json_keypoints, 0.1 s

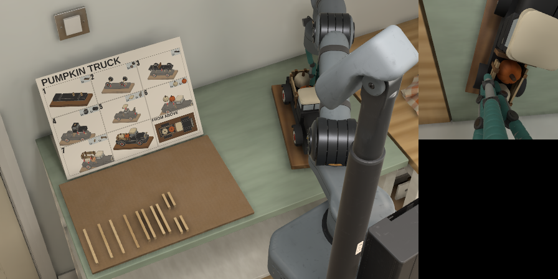R 607 -359 109, 0 0 -100, -53 85 0, 10. Base. Camera -516 731 1519, 58 -36 -73, -55 -83 -2
{"arm": {"points": [606.9, -358.3, 228.9, 615.2, -371.4, 109.0, 599.4, -345.9, 108.8]}, "base": [0.0, 0.0, 0.000]}

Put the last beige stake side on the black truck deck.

{"arm": {"points": [606.7, -358.2, 223.9, 612.6, -367.2, 104.0, 602.0, -350.1, 103.9]}, "base": [0.0, -0.2, 0.000]}
